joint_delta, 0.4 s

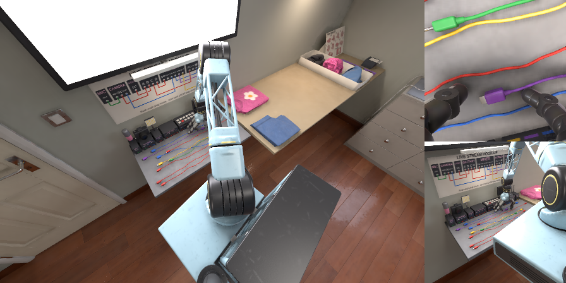R joints 41 61 8 93 -16 27 -81, 629 -401 24, -1 0 -100, 52 85 -1, 72, tips 0 -49 176, 30 119 162, 0 46 178, -30 119 162. Torso joints 632. Base. Camera -9 150 994, 41 -42 -81, -72 -69 0

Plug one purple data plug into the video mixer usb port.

R494513496494498493505481t500511484i500505496m500489484r500505496 B500500500
